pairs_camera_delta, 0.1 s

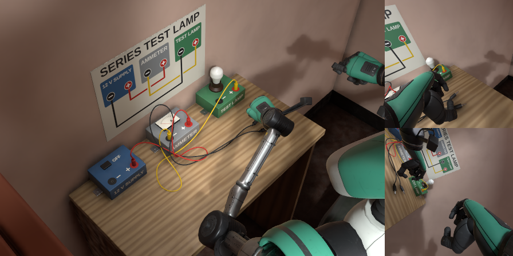R 456 -160 1369, -13 0 99, -86 -50 -11, 11, tips 17 28 106, 18 66 107, 6 44 74, -10 40 66, -22 39 60. L 238 -40 1438, 23 32 92, 50 77 -39, 13, tips 17 -26 106, 18 -64 106, 6 -43 74, -10 -40 65, -21 -39 59. Base. Camera 1153, -1 -65 -76

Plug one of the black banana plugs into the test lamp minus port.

R: position x=+0 y=+0 z=-1 rotation rx=+0.0 ry=+0.0 rz=+0.0 grip=-1 thumb thumb_x=+0 thumb_y=+0 thumb_z=+0 index index_x=+0 index_y=+0 index_z=+0 middle middle_x=+0 middle_y=+0 middle_z=+0 ring ring_x=+0 ring_y=+0 ring_z=+0 little little_x=+0 little_y=+0 little_z=+0 | L: position x=+11 y=+24 z=+26 rotation rx=-8.5 ry=+8.7 rz=-2.2 grip=-1 thumb thumb_x=+1 thumb_y=-2 thumb_z=+1 index index_x=+0 index_y=-2 index_z=+1 middle middle_x=+0 middle_y=+0 middle_z=+1 ring ring_x=+0 ring_y=+0 ring_z=+1 little little_x=+0 little_y=+0 little_z=+1 | base forward=+0 left=+0 turn_left=+0.0
